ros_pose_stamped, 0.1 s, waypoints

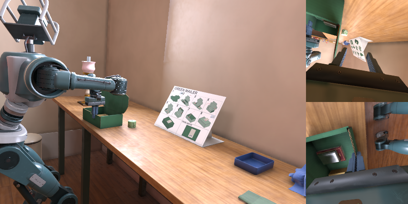R 380 -8 841, 0 0 -100, -100 -1 0, 3. L 592 208 939, 24 -87 -42, 96 27 0, 60. Base. Camera -254 -1270 1226, 64 74 -19, 76 -64 8
right_pose: {position: {x: 0.3800, y: -0.0083, z: 0.8413}, orientation: {x: -0.712, y: 0.703, z: 0.001, w: 0.001}}
right_gripper: {position: 0.0027}
left_pose: {position: {x: 0.5923, y: 0.2080, z: 0.9385}, orientation: {x: 0.510, y: 0.672, z: -0.326, w: 0.426}}
left_gripper: {position: 0.0601}
base: {forward: 0.0000, left: 0.0000, turn_left: 0.000}

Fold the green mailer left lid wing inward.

right_pose: {position: {x: 0.3804, y: -0.0080, z: 0.8411}, orientation: {x: -0.711, y: 0.703, z: 0.001, w: 0.001}}
right_gripper: {position: 0.0004}
left_pose: {position: {x: 0.5798, y: 0.2112, z: 0.9380}, orientation: {x: 0.510, y: 0.673, z: -0.326, w: 0.426}}
base: {forward: 0.0000, left: -0.0003, turn_left: -0.001}
